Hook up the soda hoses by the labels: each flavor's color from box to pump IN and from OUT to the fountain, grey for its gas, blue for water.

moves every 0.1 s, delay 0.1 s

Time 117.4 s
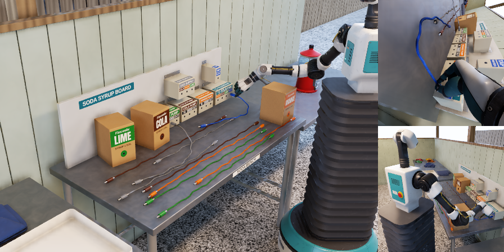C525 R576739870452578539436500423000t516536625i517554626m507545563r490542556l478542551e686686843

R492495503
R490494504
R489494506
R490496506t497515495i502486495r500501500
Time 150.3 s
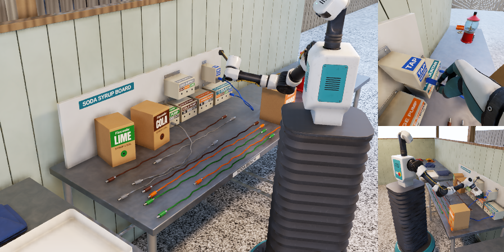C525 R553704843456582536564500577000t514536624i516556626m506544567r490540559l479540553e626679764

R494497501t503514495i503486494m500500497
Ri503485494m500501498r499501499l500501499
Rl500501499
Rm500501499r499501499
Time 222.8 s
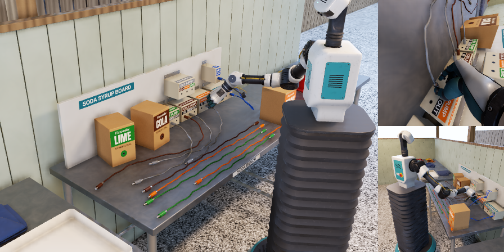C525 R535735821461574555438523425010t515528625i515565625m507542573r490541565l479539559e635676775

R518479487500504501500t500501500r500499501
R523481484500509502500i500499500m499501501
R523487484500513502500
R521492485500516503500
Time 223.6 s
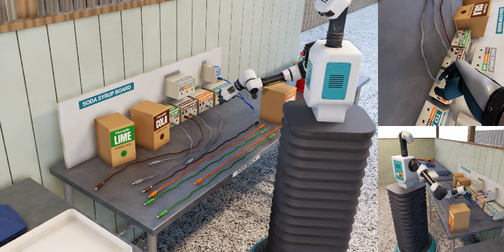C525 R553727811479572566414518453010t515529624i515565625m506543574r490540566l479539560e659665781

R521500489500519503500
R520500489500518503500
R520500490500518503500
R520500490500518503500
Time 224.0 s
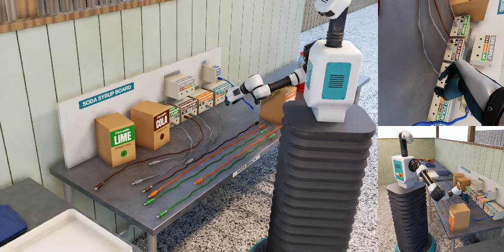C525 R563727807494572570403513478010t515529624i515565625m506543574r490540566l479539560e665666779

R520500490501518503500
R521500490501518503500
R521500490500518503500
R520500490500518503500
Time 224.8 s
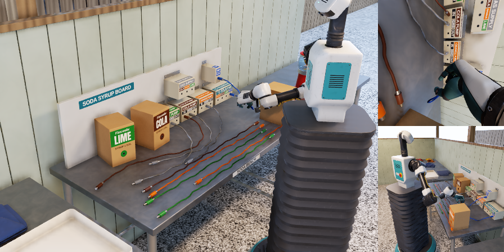C525 R581728799522572566404504527010t515529624i515565625m506543574r490540566l479539560e672679765

R520505491500518502500
R519507491500517502500
R517510492500518503500
R515512493500517503500
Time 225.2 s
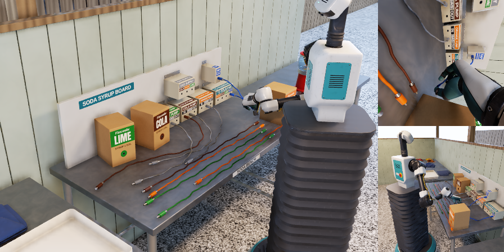C525 R592732795536574557416499554010t515529624i515565625m506543574r490540566l479539560e674688753

R511515494500513502500
R507517496501508501500
R503515498501504500500
R501511499
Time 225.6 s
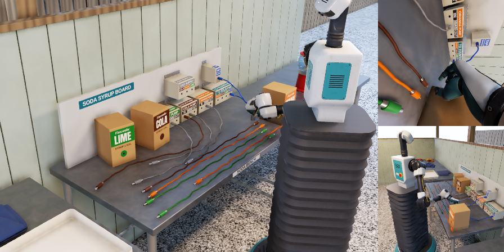C525 R595739793542574552424497565010t515529624i515565625m506543574r490540566l479539560e672693745

R500506499
hold
hold
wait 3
R498499500
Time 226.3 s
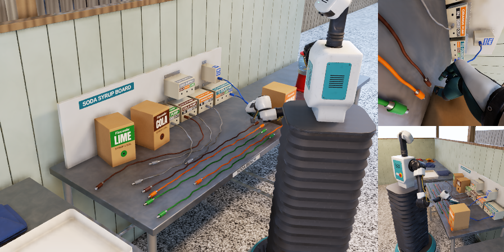C525 R596741793543574552424497565010t515529624i515565625m506543574r490540566l479539560e672694744

hold
hold
hold
R499507499500499500500t500503499i500497499
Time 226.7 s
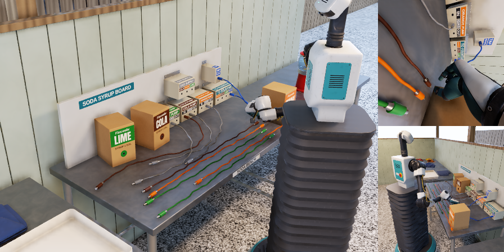C525 R595741793543574552424498565010t515529624i515565625m506543574r490540566l479539560e672694744

R500515499500498500500t501508498i501493498m500500498r500500499l500500498
R500517499500498500500t500503499i500497499m501500500r499500500l500500499
R500514499t500506499i500495499m500500499r500500499l500500499
R499510499t500509498i501492498m500500497r500500497l500500497
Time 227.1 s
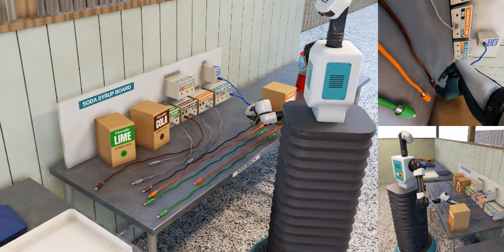C525 R596748793541574553423498564002t516534623i516560624m506543573r490540565l479539559e672695741

R499508499t501510497i502490497l501500497
R499505499t500493502i499506502m500500502r500500502l500500502
R500505499t500489503i498509503m500500502r500500502l500500503
R501506499t501488503i498510503m500500502r500500502
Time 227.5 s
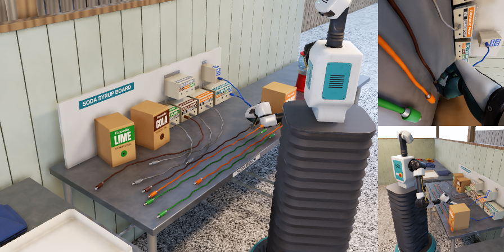C525 R595750793541574553423497564004t515533624i515562625m506543573r490540565l479539559e671696740

R500504500i499505501m500500501r500500501
Rt500499500i500500499
R500501499
Rt502501500
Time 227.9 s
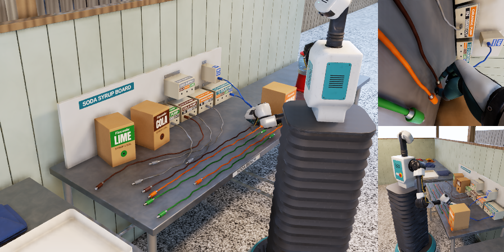C525 R595751793541574553423497564010t513529625i515564625m506543574r490540566l479539559e671696740

Ri500499500
Rt502506500i500496501
hold
Rt502507500i501494500
Rt501506499i501492499
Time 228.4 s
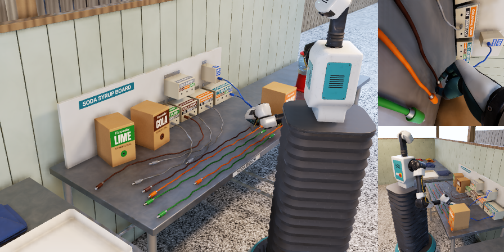C525 R595751793541574553423497564005t514532625i515562626m506543574r490540566l479539559e671696740

Rt502507498i502491497
Rt503518493i503480492m500500498r500501498l500500498
Rt504528488i505471486m500500497r500500497l501500497
Rt505530486i506470485m500500497
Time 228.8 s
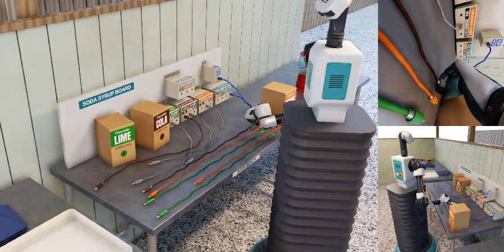C525 R595751793541574553423497564002t514534624i515559626m506543573r490541565l478539558e671696740

Rt504529487m500500497r500500497l501501497
Rm500500497r500500497
Rm500500497l500500498
Rm500500497r500500497l500500498
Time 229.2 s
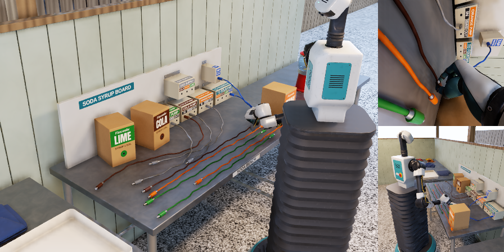C525 R595751793541574553423497564001t514535624i516559626m506544569r490540561l479540555e671696740

hold
R499497499m500500497r500501497l500501498
R494481500
R487462502500499499500t504525490i505473488m500500497l500501498
R477456504500495499500t503517494i503481493m500500497r499501498
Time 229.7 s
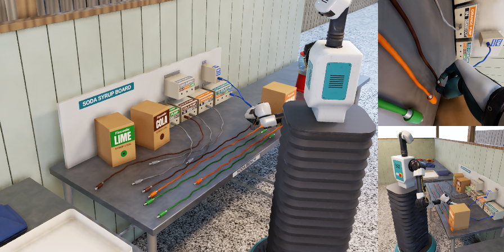C525 R594746794541574553423497564001t514535624i516559626m507544565r491541558l479541552e670695743

R470459505500491498500t503513496i502485495m500501498l500501499
R466463505500488498500
R464465505500486498500m500501499r500502499
R464466506500485498500
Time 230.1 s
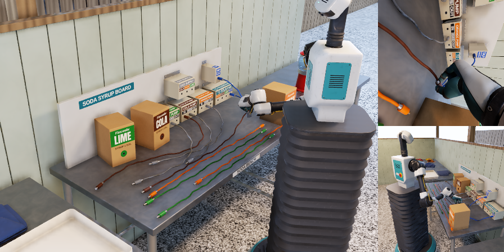C525 R581730797535573558414499552003t514534624i516560626m507545563r490542556l478542551e663693752

R464465507501485498500
R463464506501486498500
R464465506500486498500t502516495i503483494
R464465506500485498500t502514496i503485495
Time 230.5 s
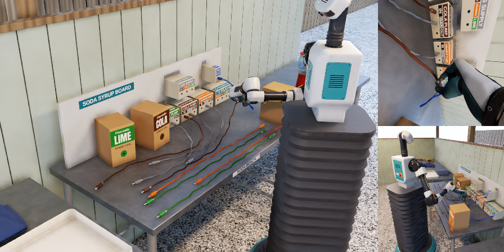C525 R565715800524572565405502532003t514534624i516559626m507545562r490543556l478542551e654689761

R467468506500486498500t502516495i503484494
R478478503500491499500t502515495i502485495
Rt502516494i502484494
Rt502514495i502485495
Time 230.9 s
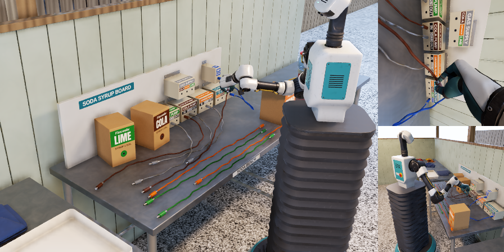C525 R554705803515572568402505517003t514534625i516559626m507545562r490543556l478542551e647686766

hold
hold
hold
hold
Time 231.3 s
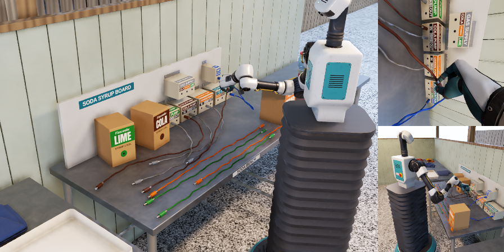C525 R554705803515572568402505517003t514534624i516559626m507545562r490543556l478542551e648685766

R500499499
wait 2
B499499500
B497497500
B493493501
B488488502
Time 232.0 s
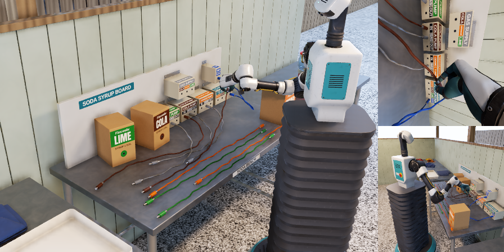C525 R554705803515572568402505517003t514534624i516559626m507545562r490543556l478542551e648685767

B483483503
B478479504
B475476504
B472473504
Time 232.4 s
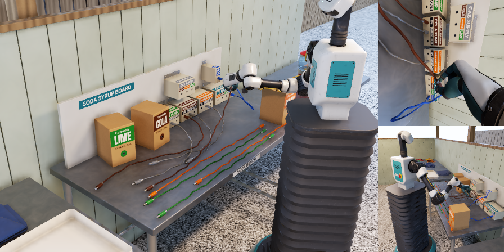C525 R562705810514572568401505516003t514534624i516559626m507545562r490543556l478542551e658685776

B471471505
B470470505
B471471505
B472473505
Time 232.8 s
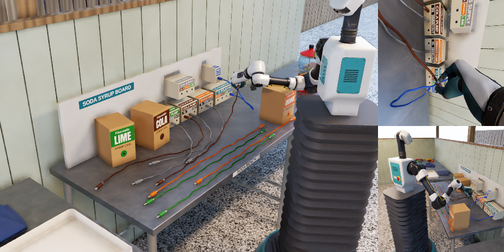C525 R574705820513572568401505514003t514534624i516559626m507545562r490543556l478542551e670685787

B474475505
B477478504
B480481503
B485485502
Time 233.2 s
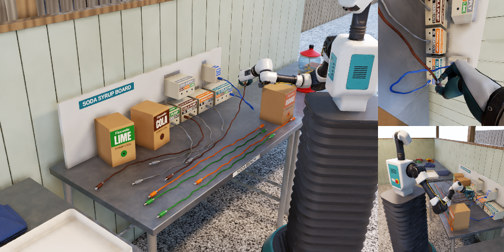C525 R584705829512572569401504513003t514534624i516559626m507545562r490543556l478542551e679686796

B490490501
B495495501
hold
hold
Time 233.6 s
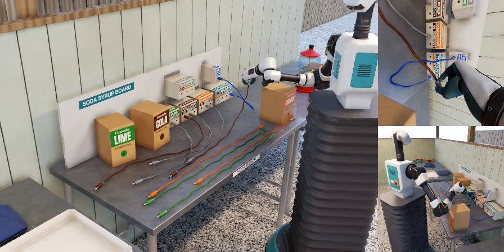C525 R587705832512572569401504513003t514534624i516559626m507545562r490543556l478542551e682686799

hold
hold
hold
hold
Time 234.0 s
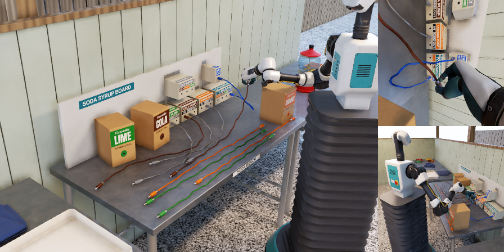C525 R587705832512572569401505513003t514534624i516559626m507545562r490543556l478542551e682685799

hold
hold
R495501509500492499500
R490504521500484498500
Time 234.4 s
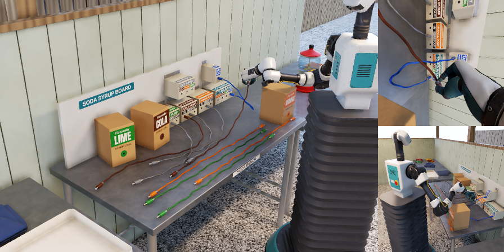C525 R586705832511572569401505511003t514534624i516559626m507545562r490543556l478542551e683683802

R489506527500481497500t502516495i503484494
R489506527500481497500t502519493i504481492
R488506526500480498500t502521492i504478490
R488506525500480498500t503524491i503476489
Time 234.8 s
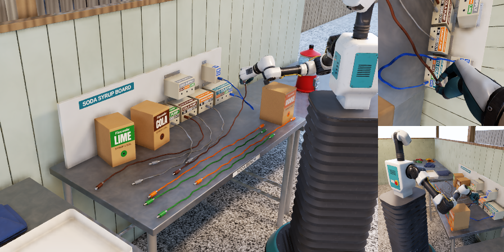C525 R581708844495571570402509484003t514534624i518559626m507545562r490543556l478542551e686664816

R488505525500481497500t504527489i501473487
R488505526500481497500t507529487i502471485
R487506523500482498500i504471486
R487508519500483498500t509529487
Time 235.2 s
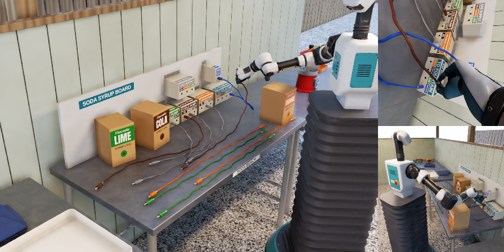C525 R576712855479572566411513457002t511535624i517558625m507545562r490543556l478542551e683659819

R485511509501483498500t508525490i504475489
R483514497501482498500t508527489i505472487
R484516487500480497500t506525490i504474488
R486517482500480497500t503517494i503482493
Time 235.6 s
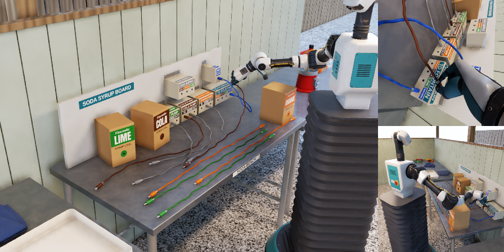C525 R568718858465573559425516436002t515535624i516559626m507545562r490543556l478542551e674667815

R489524483501485498500t503519493i503480492
R492534487t503517494i502482493
R495535492500498500500t502514496i502485495
R498528497
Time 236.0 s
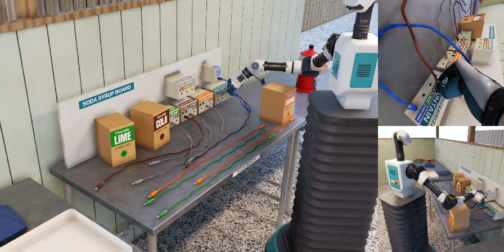C525 R563730852457573553437517424003t515534624i516559626m507545562r490543556l478542551e666676807

R499520499
R500515500
R500508500
hold
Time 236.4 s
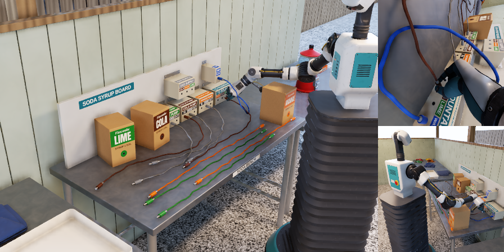C525 R563739852457573552437517424003t515534625i516559626m507545562r490543556l478542551e662678804

hold
hold
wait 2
R501497498
hold
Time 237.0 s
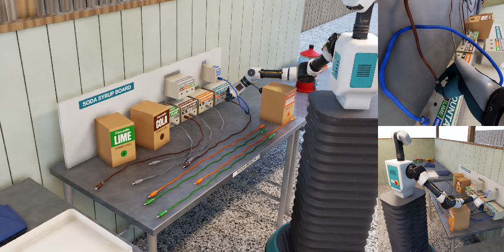C525 R563740852457573553437517424003t515534625i516559626m507545562r490543556l478542551e662678804

R501497498
hold
hold
R498498501499499498500
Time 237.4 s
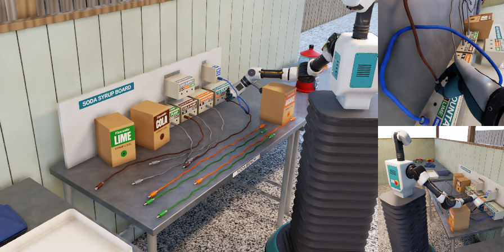C525 R563739852457573553437517424003t515534625i516559626m507545562r490543556l478542551e662678804

R496498503497499496500
R495498502
R496499500499499499500
R498499500
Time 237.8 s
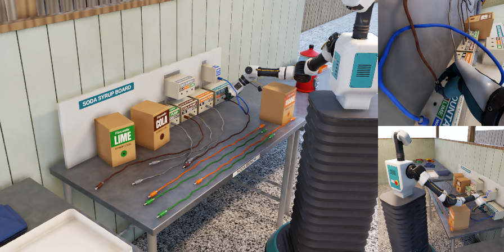C525 R561740853459576550439517423003t515534625i516559626m507545562r490543556l478542551e657677803

R499497501t501515495
R499497501
R499497501
R499498500
